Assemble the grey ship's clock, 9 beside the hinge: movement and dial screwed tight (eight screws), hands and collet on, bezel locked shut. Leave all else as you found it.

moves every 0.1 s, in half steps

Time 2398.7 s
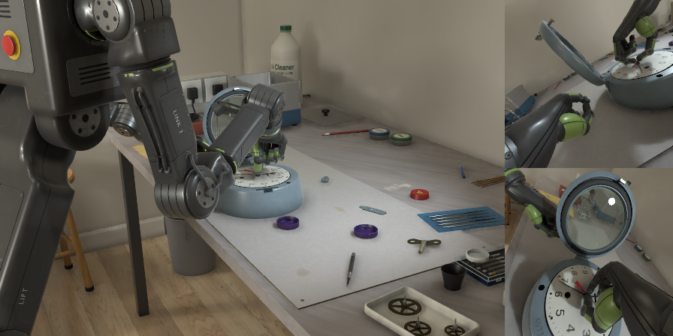C519 R500626587489599502516500599000t518537606i519553608m507544565r490542558l479541553e468602501 L463636621537593491412531463000t533422594i529390622m505460564r490462559l478463554e353574627

hold
hold
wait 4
R498500499
hold
hold
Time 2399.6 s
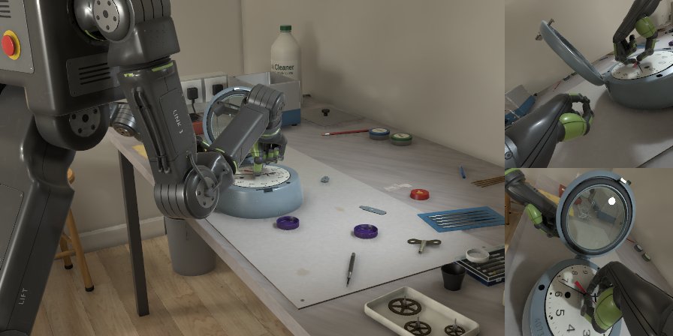C519 R500626587489599501516500599000t518537606i519553608m507544565r490542558l478541552e468602501 L463636621537593491412531463000t533422594i529390622m505460564r490462559l478463554e353574627

hold
hold
hold
R499500497
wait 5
R498502499
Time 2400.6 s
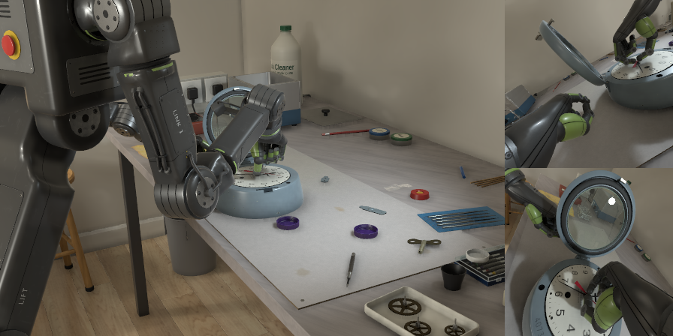C519 R500626587489599501516500599000t518537606i519553608m507544565r490542558l478541552e468602501 L463636621537593491412531463000t533422594i529390622m505460564r490462559l478463554e353574627

Rt499504499i501496498
hold
hold
hold
hold
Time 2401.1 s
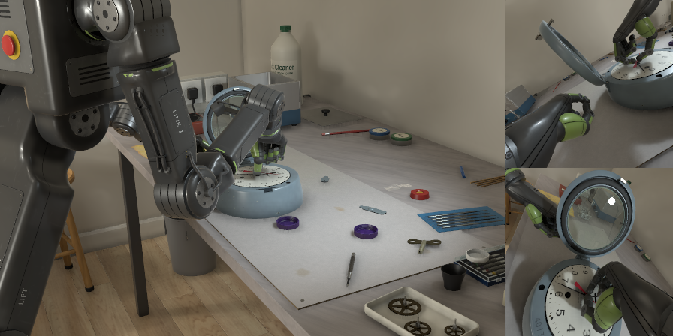C519 R500626587489599501516500599000t518537606i519553608m507544565r490542558l478541552e468602501 L463636621537593491412531463000t533422594i529390622m505460564r490462559l478463554e353574627

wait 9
R501500498
hold
hold
hold
hold
Rt499502499i500498499
Rt500499500i500499500
Rt500498500i500502500
Rt500495500i500505500
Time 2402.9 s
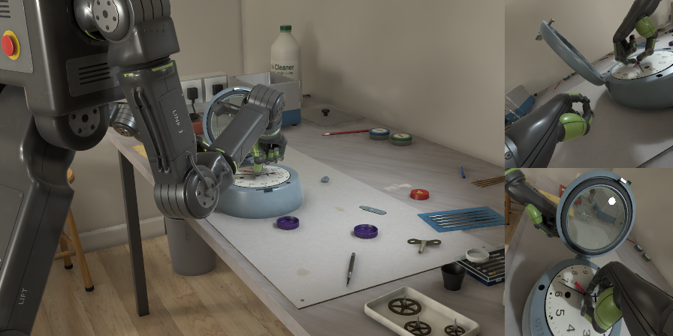C519 R500626587489599501516500599000t518537606i519553608m507544565r490542558l478541552e468602501 L463636621537593491412531463000t533422594i529390622m505460564r490462559l478463554e353574627

R499498497t500492501i499511500m500499502r500500502l500500502
Rt500491501m500499505r500498503
Rt500498500i499504500m499500506r500497504l501498505
Rt499502500m499500506r500498504
Rm500500504r500500502l500500503
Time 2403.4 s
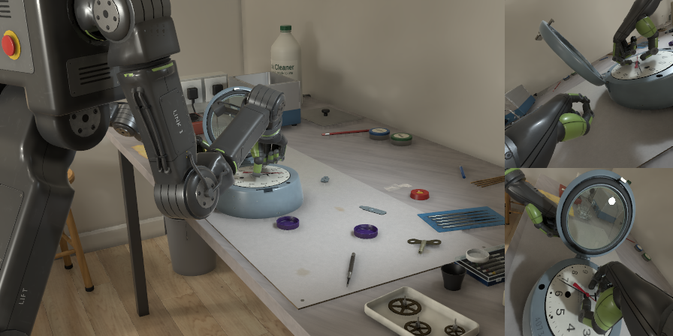C519 R500626587489599501516500599008t518530607i518563608m506544571r490539562l479539557e468602501 L463636621537593491412531463000t533422594i529390622m505460564r490462559l478463554e353574627

Rr500500502l500500502
Rm500500502r500500502l500500502
hold
Rr500501501
Rr500501501
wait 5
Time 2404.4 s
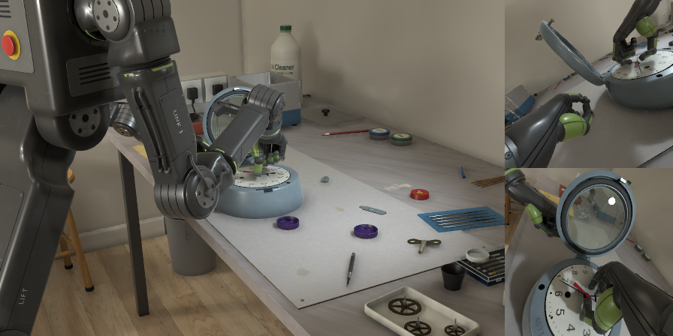C519 R500626587489599501516500599007t517532607i518563608m506543574r490540566l479539559e468602501 L463636621537593491412531463000t533422594i529390622m505460564r490462559l478463554e353574627

R500494500
R500492500
R498490499
R499490497
R499492497
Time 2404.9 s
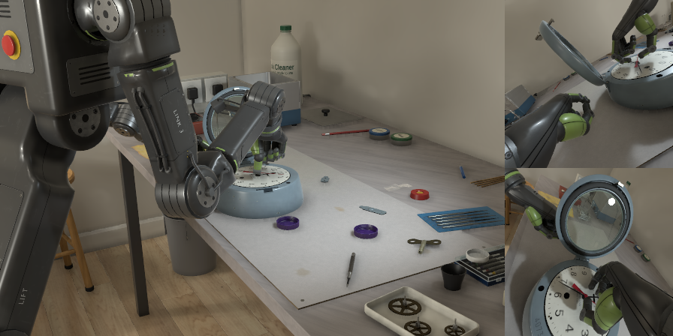C519 R500624587489599501516500599007t517532607i518563608m506543574r490540566l479539559e468602501 L463636621537593491412531463000t533422594i529390622m505460564r490462559l478463554e353574627

R501492498
R500494500
hold
hold
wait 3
R499480497
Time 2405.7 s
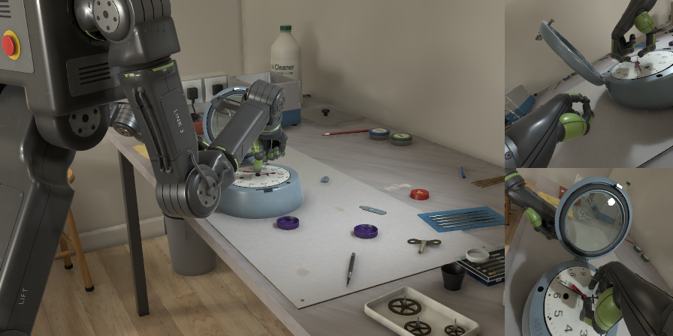C519 R500624588489599501516500599007t517532607i518563608m506543574r490540566l479539559e469602501 L463636621537593491412531463000t533422594i529390622m505460564r490462559l478463554e353574627

R501462496500498500500
R503450488501488498500
R506446480501478496500
R509448475500472493500
R508452474500468493500
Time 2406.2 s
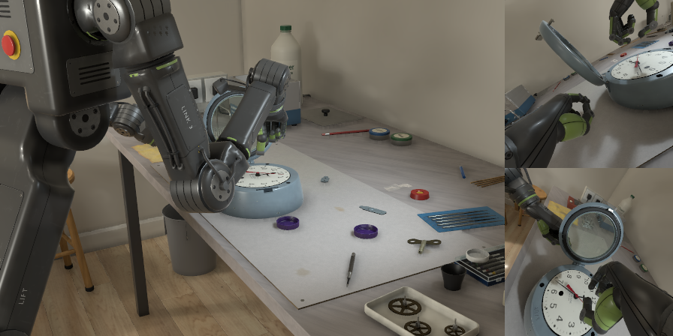C519 R501612584493600500502500600007t517532607i518563608m506543574r490540566l479539559e476600502 L463636621537593491412531463000t533422594i529390622m505460564r490462559l478463554e353574627

R508452474500468493500
R509452472502468494500
R509452472502468494500
R508458474500470493500
R506472484501482496500
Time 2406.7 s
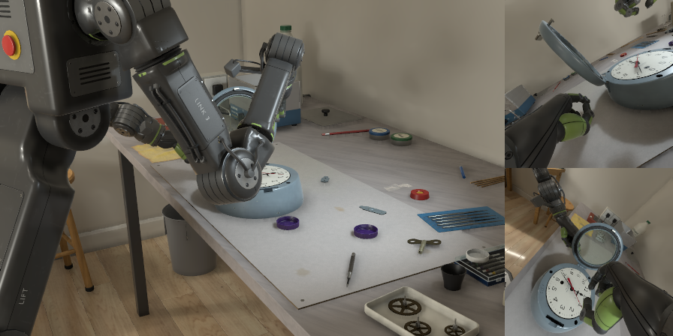C519 R504599577500600500472500596007t517532607i518563608m506543574r490540566l479539559e488595501 L463636621537593491412531463000t533422594i529390622m505460564r490462559l478463554e353574627

R502490494
hold
hold
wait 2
Rt501497504i499504506m500500504
Rt501485514i499517515m499504521
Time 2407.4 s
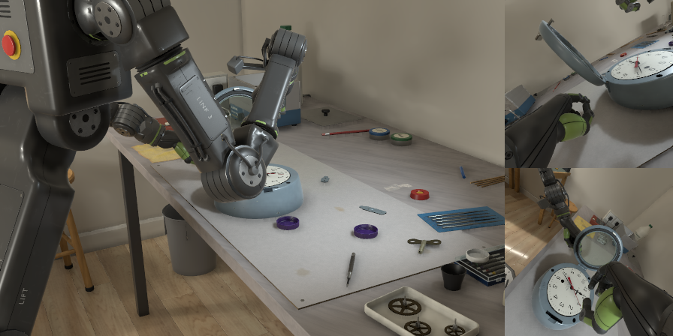C519 R504598576500600500470500595010t518529610i517566613m506543577r490540566l479539559e489595501 L463636621537593491412531463000t533422594i529390622m505460564r490462559l478463554e353574627

Rt500472517i501531516m498525542
Rt499464511i503535508m499549544
Rt499471502i505520502m501556526
Rt498485498i505509499m502535507
Ri504503499m501518499
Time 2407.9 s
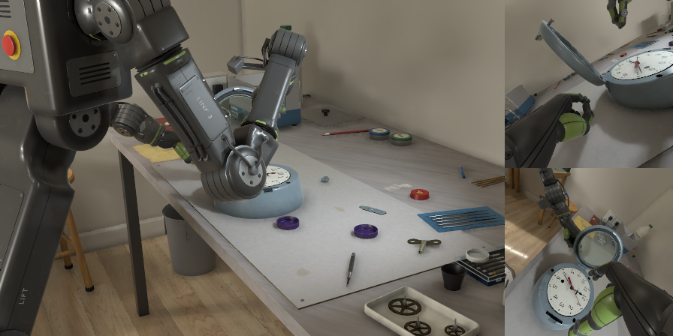C519 R504598576500600500470500595096t516489623i522604625m506601626r490540566l479539559e489595501 L463636621537593491412531463000t533422594i529390622m505460564r490462559l478463554e353574627

hold
Rt499499500m500503500
Rt499514501i500492500m500489500
Rt500517501i500490500m500487500
Rt500514501i500490500m500488500
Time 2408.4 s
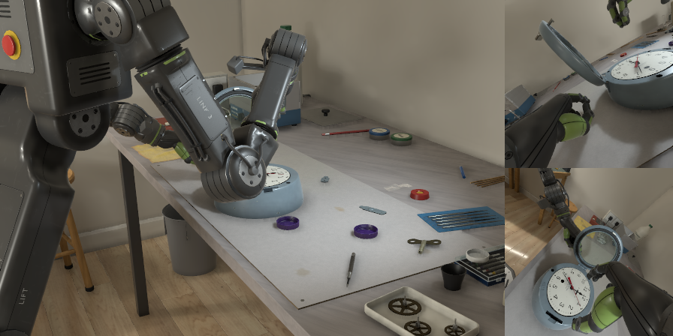C519 R504598576500600500470500595077t515502624i523593626m506595625r490540566l479539559e489595501 L463636621537593491412531463000t533422594i529390622m505460564r490462559l478463554e353574627

Rt500512500i500490499m500488500
Rt500507500i500489500m500488500
Rt500506500i500491500m500494500
Rt500504500m500495500
Rt500507500i500497500
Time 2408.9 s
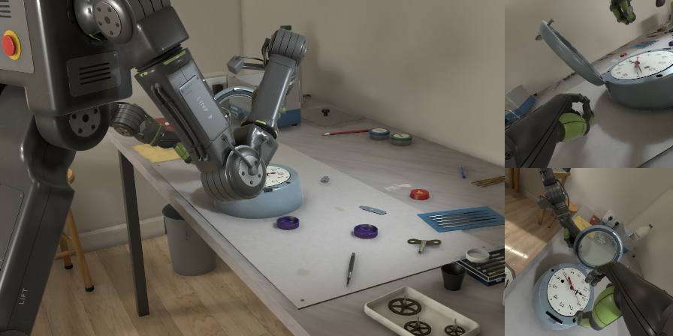C519 R504598576500600500470500595054t515513625i523581626m506582625r490540566l479539559e489595501 L463636621537593491412531463000t533422594i529390622m505460564r490462559l478463554e353574627

Rt500501500i500499500
Rt500509499i500494499m500495499r500500499
Rt500498500i501500500m501500500r499500500
Ri500502500
Rr500500501
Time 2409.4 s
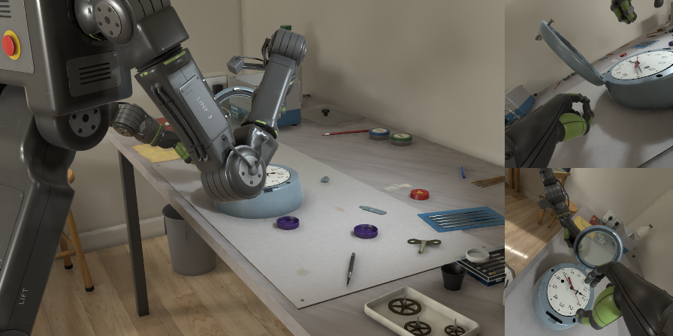C519 R504598576500600500470500595051t515514624i524580625m507580625r490540566l479539559e489595501 L463636621537593491412531463000t533422594i529390622m505460564r490462559l478463554e353574627

Ri500501500
hold
R487490508501500498500
R462470532502500494500
R438452553502498489500
R428446560503498488500
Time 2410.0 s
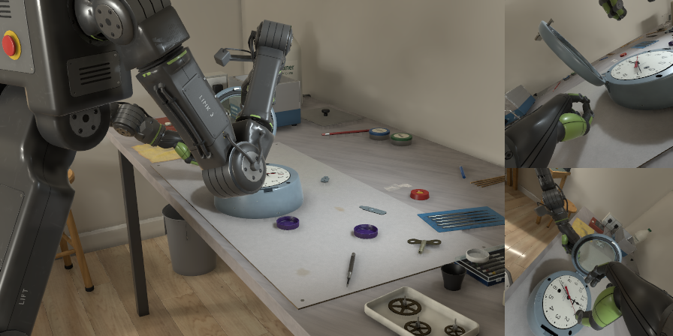C519 R497593583504600501470500595052t515513625i524580625m507581625r490540566l479539559e489594508 L463636621537593491412531463000t533422594i529390622m505460564r490462559l478463554e353574627

R428446560504500486500
R430446559504500486500e511476570
R430446559505500489500e524464569
R432450558505500489500e519460573
R440460558504500491500e491470575
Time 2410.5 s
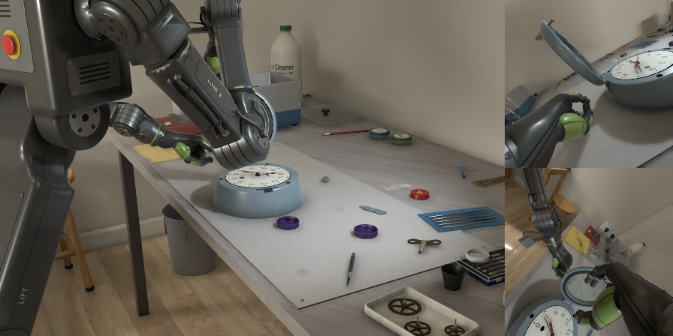C519 R479579600516599505470501595052t515513625i524580625m507581625r490540566l479539559e492587528 L463636621537593491412531463000t533422594i529390622m505460564r490462559l478463554e353574627

R453482560503500495500e475482563
R466502559e474492543
R477516557501500498500
R486520550
R497524541
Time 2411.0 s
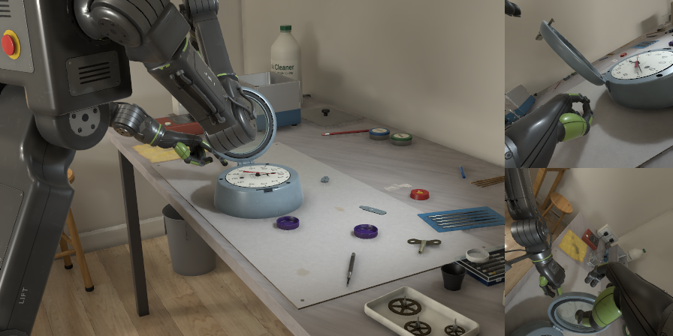C519 R470580616520598505470501595052t515513625i524580625m507581625r490540566l479539559e486584540 L463636621537593491412531463000t533422594i529390622m505460564r490462559l478463554e353574627

R504526527
R513524509e519498486
R520522499e532496478
R522520496e522500478
R518518495e509506482
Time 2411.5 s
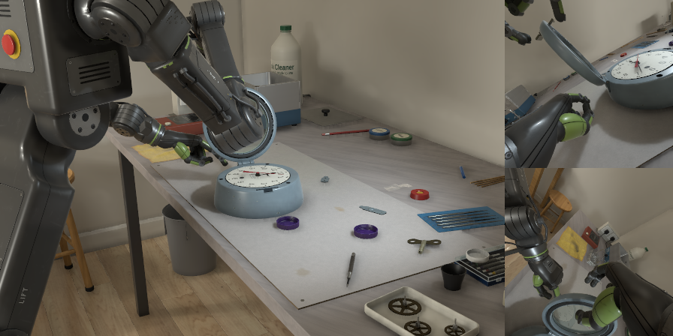C519 R474587620519598506470501595052t515513625i524580625m507581625r490540566l479539559e489583537 L463636621537593491412531463000t533422594i529390622m505460564r490462559l478463554e352574627

hold
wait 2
R499498497
hold
R501498496
hold
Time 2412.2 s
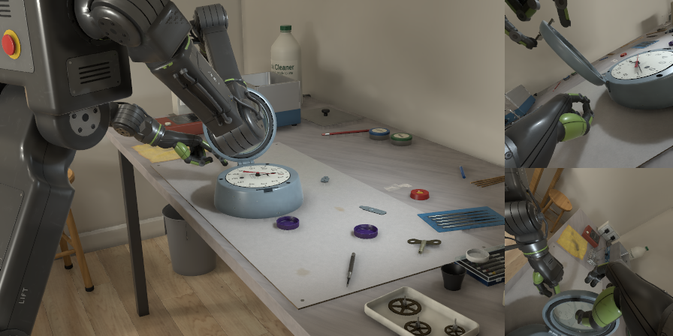C519 R475588620519598506470500595052t515513625i524580625m507581625r490540566l479539559e490584536 L463636621537593491412531463000t533422594i529390622m505460564r490462559l478463554e352574627

hold
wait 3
R502500497t500505500i500495500m500490500
R505502496
R506502494t500505500i500495500m500495500
R506500492501500503500t500504500i500495500m500497500
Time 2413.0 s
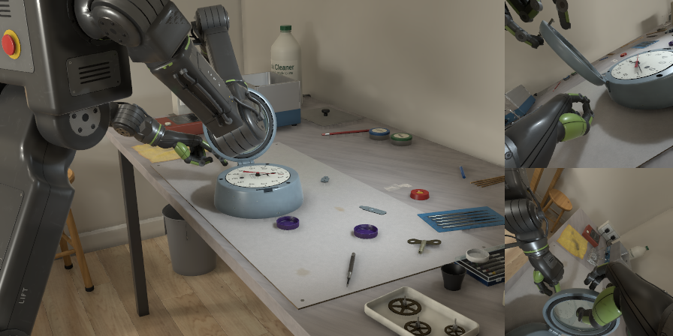C519 R476589620519598506470501595041t515518625i524575625m507572625r490540566l479539559e490584535 L463636621537593491412531463000t533422594i529390622m505460564r490462559l478463554e352574627

R506496487t500504500i500495500
R507492483501500503500t500501500i500499500m499500500
R507490476501500503500t500509498i499496499m499495498r500500499l500500499
R508490469501500506500t501519495i499491498m499489496r500500497l500500497
R512490465500500507500t502525492i499488497m500486495l501500497
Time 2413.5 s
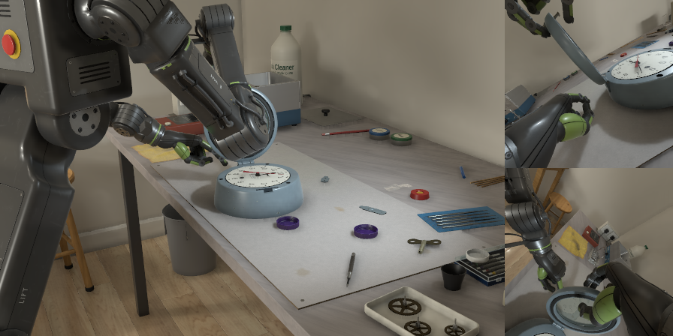C519 R477587615516599506470499595024t516529623i523568624m506568624r490540565l478539558e491585532 L463636621537593491412531463000t533422594i529390622m505460564r490462559l478463554e352574627

R513490463500500507500t499494502i501502501m500503502r500500501l500500501
R513490463503500507500t499487504i501506502m500507503l500500502
R512494460504500508500t499485504i501506502m500508503
R512496460511500509500t500495500m500502500l500500501
R513498458514500512500i500501500
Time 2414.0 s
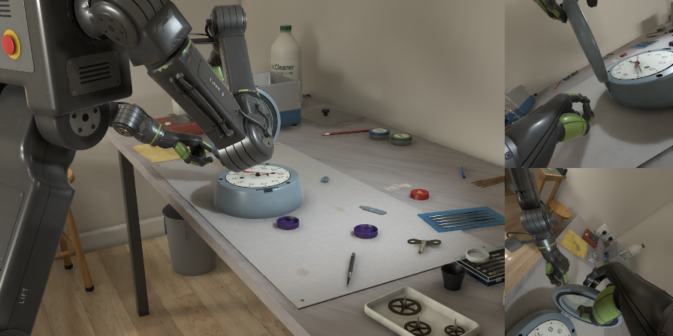C519 R480586605509599511470492595036t515521625i524572626m506572626r490540566l478539559e493588522 L463636621537593491412531463000t533422594i529390622m505460564r490462559l478463554e352574627

R512500457514500512500t500502499i499500499m500498499
R511500459515498510500i499499499e484522444
R509502465513498509500i500498500e473524453
R507504471511500509500e472520462
R506502480507500507500i500499500e483512472
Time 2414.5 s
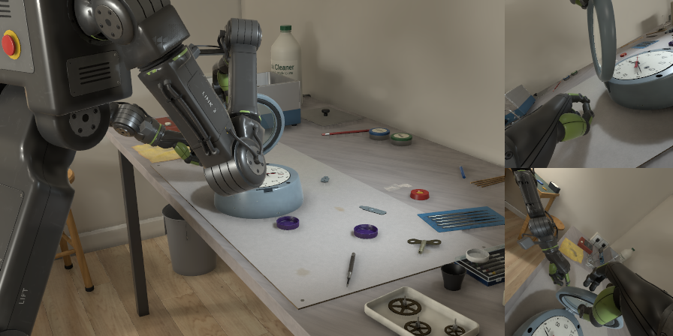C519 R483586596499597523470477593033t515523624i524571626m506570625r490540566l478539559e488594507 L463636621537593491412531463000t533422594i529390622m505460564r490462559l478463554e353574627

R506502484505500503500e490506479
hold
hold
Rt500502500
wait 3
R498498499t500502500
R497498501
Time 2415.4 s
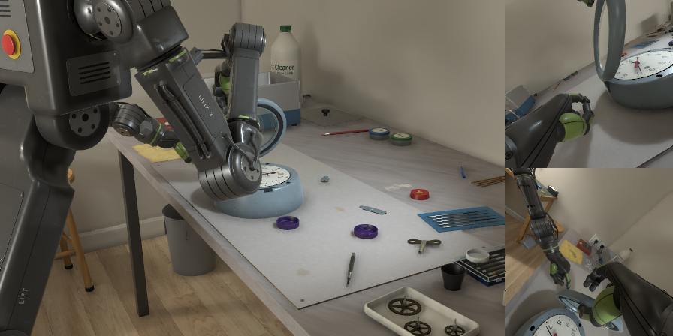C519 R484587594497597525471475592033t515522624i524570625m506570625r490540566l478539559e487595504 L463636621537593491412531463000t533422594i529390622m505460564r490462559l478463554e353574627

hold
Rt500503500
hold
hold
hold
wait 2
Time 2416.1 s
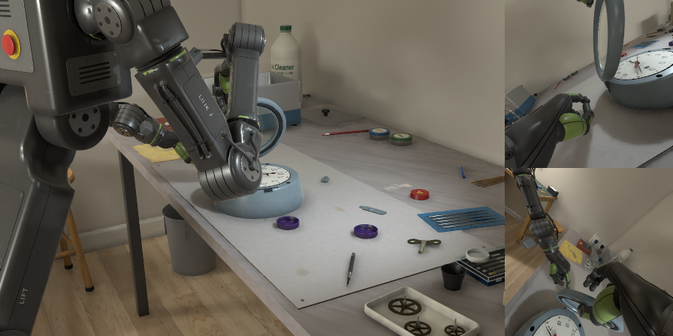C519 R483587594497597525471475592032t515524625i524570625m506570625r490540566l478539559e487595505 L463636621537593491412531463000t533422594i529390622m505460564r490462559l478463554e353574627

R500500493504498508500t500498499i500503500m500503500
R502502487508496513500
R504506476509498511500t500497500i500502500
R504512469510500507500
R504518465512500503500t501499500
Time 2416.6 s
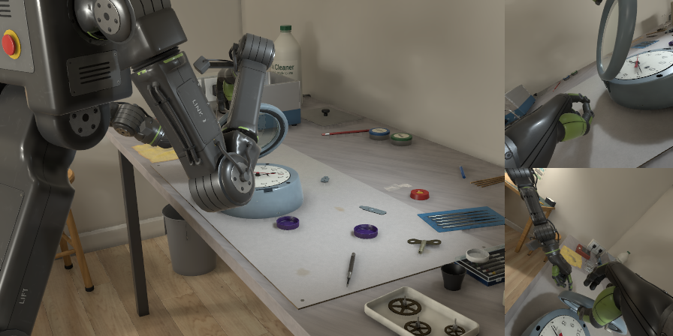C519 R484589589489594533472465589039t514519624i524573625m506573625r490540566l478539559e484597497 L463636621537593491412531463000t533422594i529390622m505460564r490462559l478463554e353574627

R504522462514500504500t501501500
R504528462516500506500
R504530465516500506500
R506532466516500506500t501503500
R507532468516500506500
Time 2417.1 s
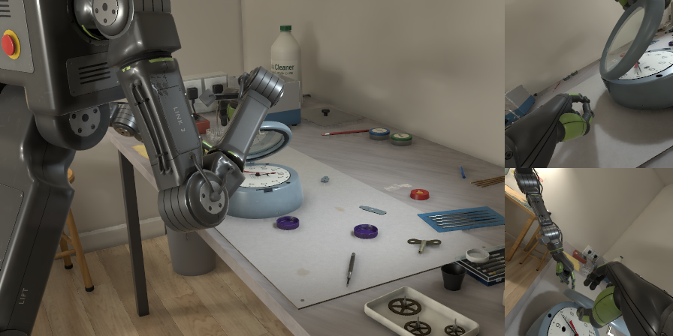C519 R486597580485587546473452583040t515519625i524573625m506573625r490540566l478539559e473598479 L463636621537593491412531463000t533422594i529390622m505460564r490462559l478463554e353574627

R507532471517500504500
R507532471517500504500t501504499
R505532474514500504500
R504530479512500503500
R505528482512500503500
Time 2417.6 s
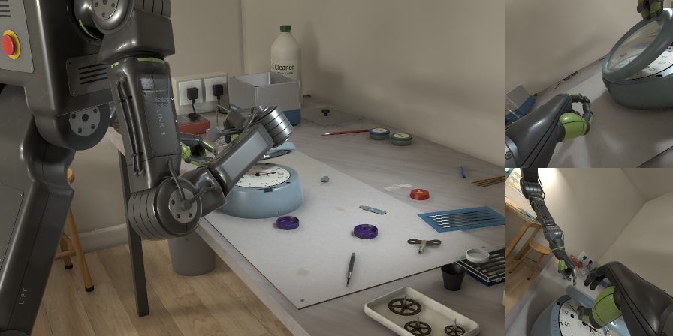C519 R488606574482580558476439576038t516520624i524573625m506573625r490540566l478539559e463597470 L463636621537593491412531463000t533422594i529390622m505460564r490462559l478463554e353574627

R504528483512500503500t500503500
R502526487509500504500
R501522488508500503500t499503500
R500516493506500502500
R499510494504500501500t499504500
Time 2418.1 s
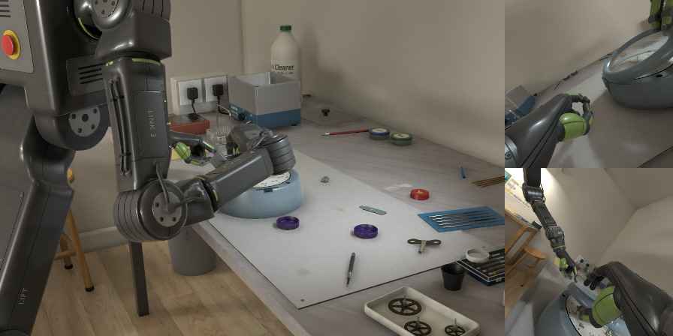C519 R488612571480574564478433571039t515520624i524573625m506573625r490540566l478539559e458597468 L463636621537593491412531463000t533422594i529390622m505460564r490462559l478463554e353574627

R499504497
R498500499502500501500
Rt499504499
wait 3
R500496500t500504499
hold
hold
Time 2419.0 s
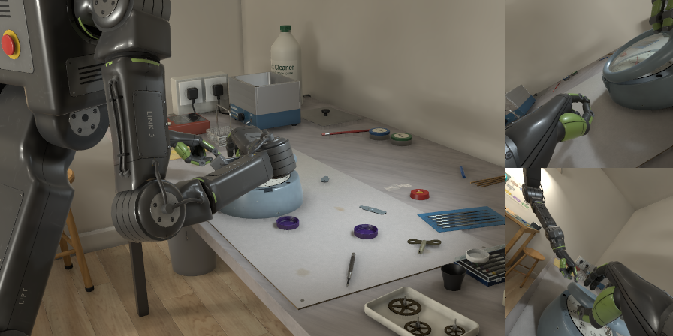C519 R489613571479573565478432570038t515520624i524573625m506573625r490540566l478539559e457597469 L463636621537593491412531463000t533422594i529390622m505460564r490462559l478463554e353574627

Rt499504500
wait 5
R499504497502500501500
R498510496504500501500
R499512494506500502500t499504499
R499512494506500502500
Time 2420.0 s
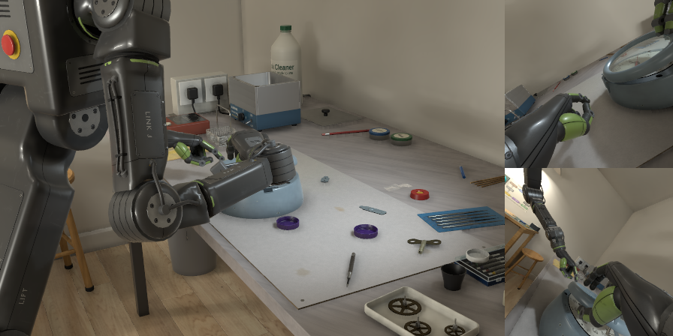C519 R489615570479571567479430568038t515521624i524573625m506573625r490540566l478539559e456597469 L463636621537593491412531463000t533422594i529390622m505460564r490462559l478463554e353574627

R498512496504500501500
R498508496
R498506496502500501500l501500501
R498504496503500502500
R499504494
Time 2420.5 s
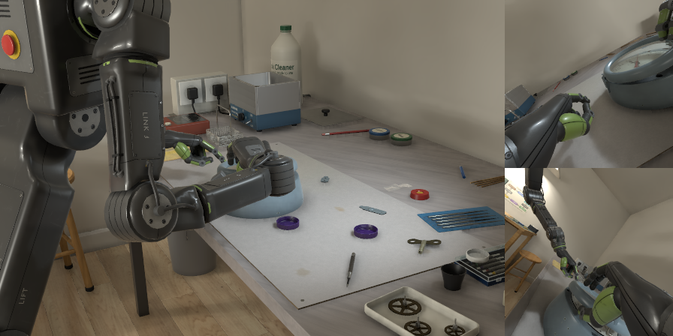C519 R488617570478569569480427566037t514521624i524573625m506573625r490540566l479539560e454597469 L463636621537593491412531463000t533422594i529390622m505460564r490462559l478463554e353574627

R499504494503498499500t501503500
R499504494
R497504493502500501500
R497504493502500501500
R497502493502500501500
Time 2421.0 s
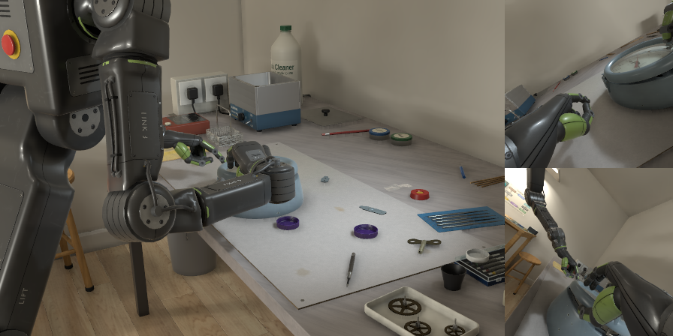C519 R488619568477567571479426564036t514522624i524573625m506573625r490540566l479539560e453597469 L463636621537593491412531463000t533422594i529390622m505460564r490462559l478463554e353574627

R497504493503500502500t501501500
R497504493504500501500
R496504495
R496506495502500501500t500498500
R497506493503500502500
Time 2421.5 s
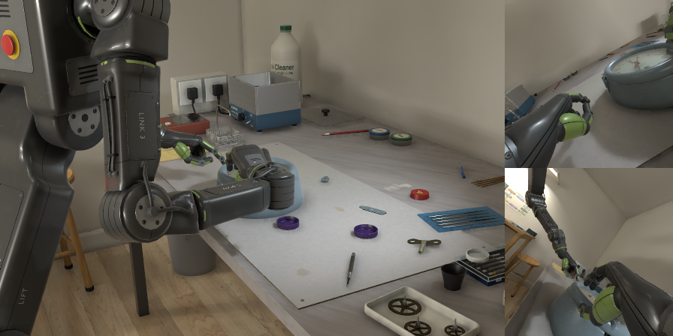C519 R488620567477565573480424562033t515526624i524573625m506573625r490540566l479539560e452597469 L463636621537593491412531463000t533422594i529390622m505460564r490462559l478463554e353574627

R496504492t501495500e501498491
Rt501493501e502496489
Rt501493501
Rt500498500
hold
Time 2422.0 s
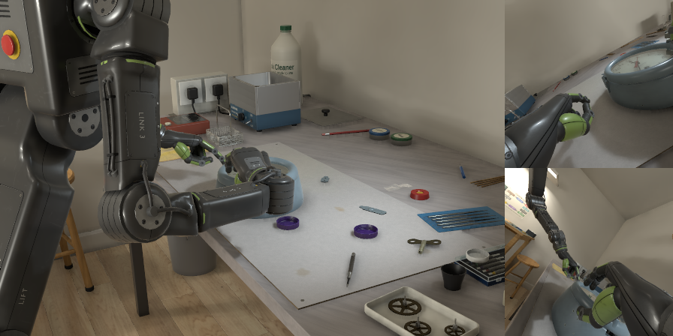C519 R487621566476564573481423561039t515520624i524573625m506573625r490540566l479539560e452597468 L463636621537593491412531463000t533422594i529390622m505460564r490462559l478463554e353574627

R496496495t500501500
R485482468495500497500
R474468442486500496500
R477460451478500493500
R487458477471500490500
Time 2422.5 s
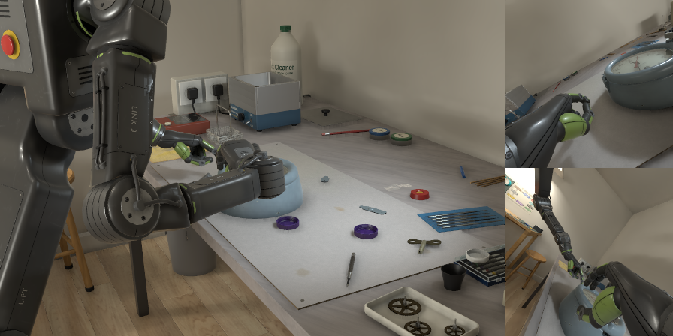C519 R483615557480574565478432570038t516520624i524573625m506573625r490540566l479539560e450591458 L463635621537593491412531463000t533422594i529390622m505460564r490462559l478463554e353574627

R493458496466500489500
R498460503466500489500e553482478
R499462504466500489500e560488492
R504464505466500489500
R517472511465500491500
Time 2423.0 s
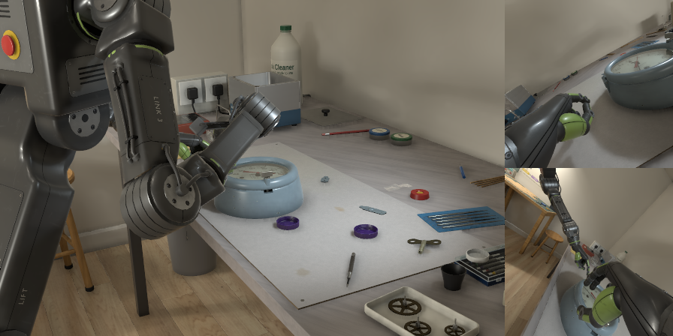C519 R484605557488592537472461588038t516520624i524573625m506573625r490540566l479539560e465587452 L463636621537593491412531463000t533422594i529390622m505460564r490462559l478463554e353574627

R535484519465502491500
R559500530466506489500
R575512538466508489500
R583514541465508491500
R578512538468506491500
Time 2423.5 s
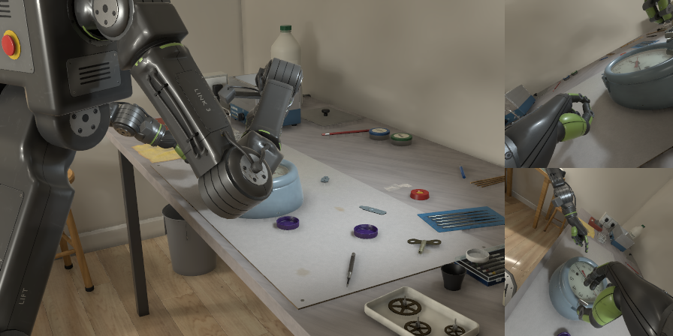C519 R503607565498600505475494597038t516520624i524573625m506573625r490540566l479539560e491587470 L463636621537593491412531463000t533422594i529390622m505460564r490462559l478463554e353574627

R547506524480504494500
hold
hold
hold
R498498499
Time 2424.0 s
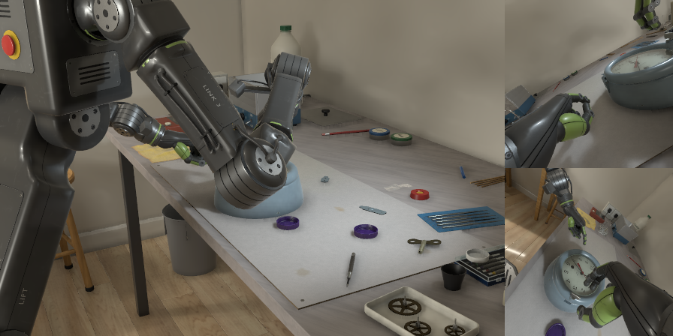C519 R507608566500600500476500597038t516520624i524573625m506573625r490540566l479539560e496586476 L463635621537593491412531463000t533422594i529390622m505460564r490462559l478463554e353574627

hold
hold
R499500502
hold
R498498499
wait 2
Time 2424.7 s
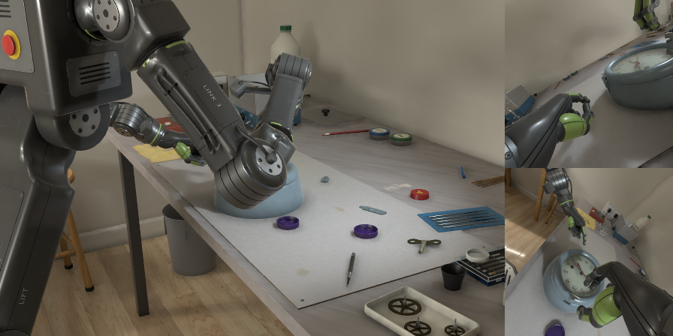C519 R507608567500600500476500597038t516520624i524573625m506573625r490540566l479539560e496586477 L463636621537593491412531463000t533422594i529390622m505460564r490462559l478463554e353574627

Rt499504500i500495500m500495500
hold
Rt500504500i500495500m500495500
Rt500501500i500499500m501500500
Rt501510498i499495499m500495499r500500499l500500498
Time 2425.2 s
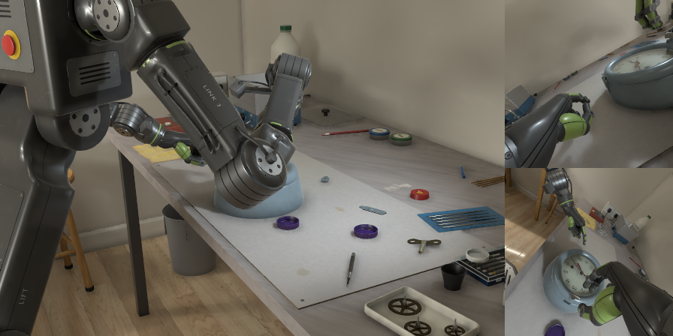C519 R507608567500600500476500597028t515525624i524568625m507568625r490540566l479539560e496586476 L463636621537593491412531463000t533422594i529390622m505460564r490462559l478463554e353574627

Rt500502500i500499500m500499500r499500500l500500499
Rt501509498i500494499m500495499r500500499l500500499
Rt500497501i501501500m500501500r500500501l500500501
Rm500501501
Rt499495501
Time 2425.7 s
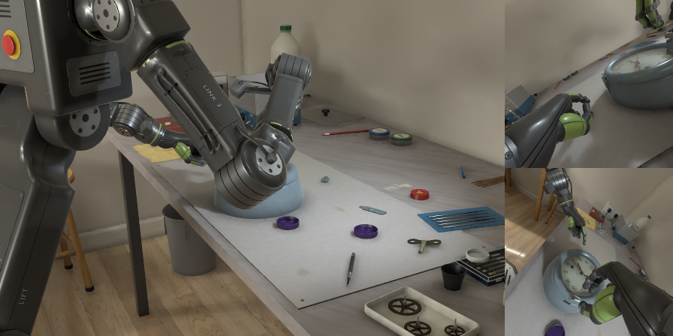C519 R507608567500600500476500597023t515528624i524566625m506566625r490540566l479539560e496586476 L463636621537593491412531463000t533422594i529390622m505460564r490462559l478463554e353574627

hold
hold
hold
hold
R497496498
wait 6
R489516495
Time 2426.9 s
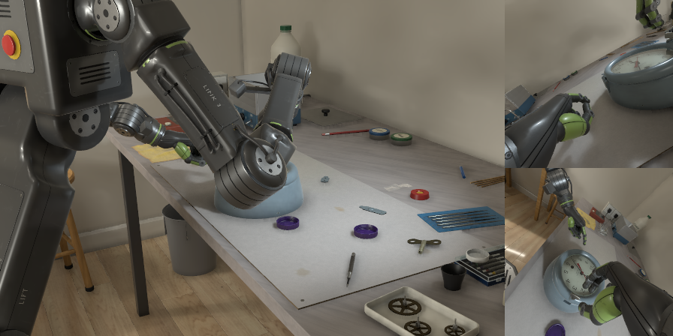C519 R507608567500600500476500597025t515527624i524566625m506567626r490540566l479539560e496586476 L463636621537593491412531463000t533422594i529390622m505460564r490462559l478463554e353574627

R481532492
R484530494
R494520498
R497516501
R498514499
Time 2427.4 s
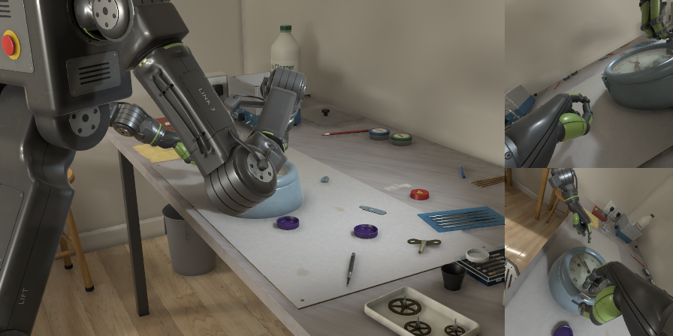C519 R504615566500600500476500597025t515527624i524566625m506567626r490540566l479539560e492588474 L463636621537593491412531463000t533422594i529390622m505460564r490462559l478463554e353574627

hold
R498500499
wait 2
Rt500505500i500496500m500494499
hold
Ri500496500m500495500
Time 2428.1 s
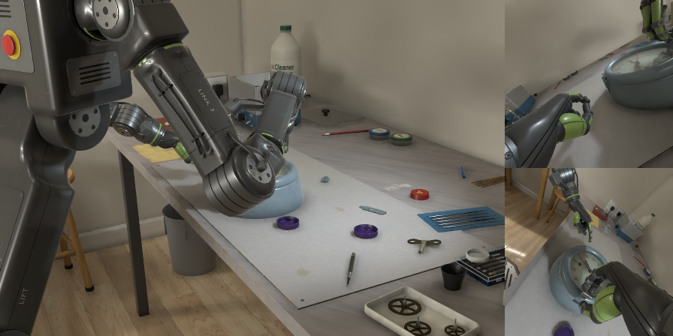C519 R504616566500600500476500597018t515530624i524563625m506562625r490540566l479539560e492588474 L463636621537593491412531463000t533422594i529390622m505460564r490462559l478463554e353574627

Rt500504500i500496500m500496500
Ri500496500m500496500
Rt500504500i500496500m500495500
Rt500504500i500496500m500495500
Rt500504500i500496500m500501500
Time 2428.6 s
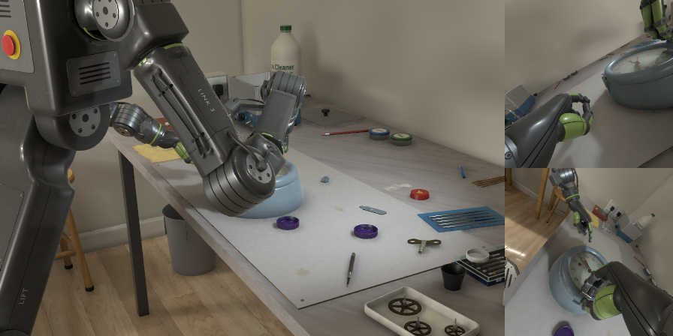C519 R504616566500600500476500597007t515536624i524558625m507557626r490540566l479539560e492588474 L463636621537593491412531463000t533422594i529390622m505460564r490462559l478463554e353574627

Rt500504500i499495500
Rt500504500i499500500
Rt500504500
Rt500504500
Rt501512495i499491497m499493497r500500498l500500499
Rt503525488i497483494m499487494r500500497l500500497
